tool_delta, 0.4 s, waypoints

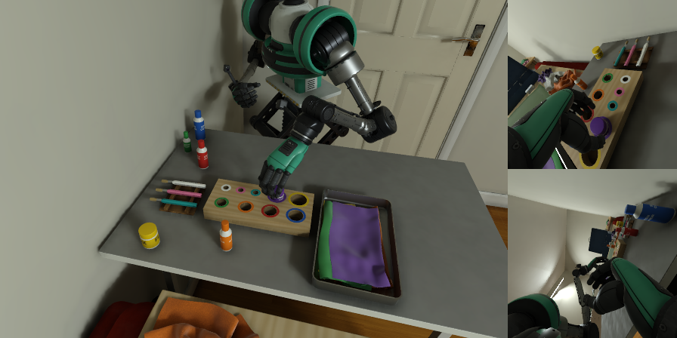R 6 464 1071, 69 -48 -53, -54 14 -83, 18, tips 15 30 125, 21 63 125, 4 63 125, -13 63 121, -28 66 110. L 63 546 640, -4 100 4, 74 0 67, 56, tips 15 -11 124, 21 -82 126, 4 -82 125, -13 -83 122, -28 -85 110. Base. Camera 630, 1 61 79, 100 -1 0

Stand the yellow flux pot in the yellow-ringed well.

R500500500t500500500i500500500m500500500r500499500l500499500 L552368470499493500501t500500500i500499500m500500500r500500500 B500500500
